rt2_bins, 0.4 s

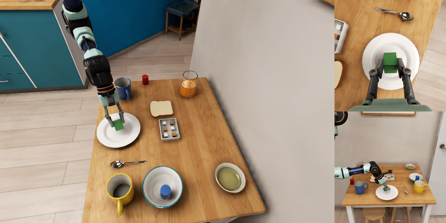R 269 99 68, 41 15 -90, 35 -94 0, 34. Camera 743 219 662, -64 13 -76, 14 99 5

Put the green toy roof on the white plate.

0 128 128 119 128 128 128 255
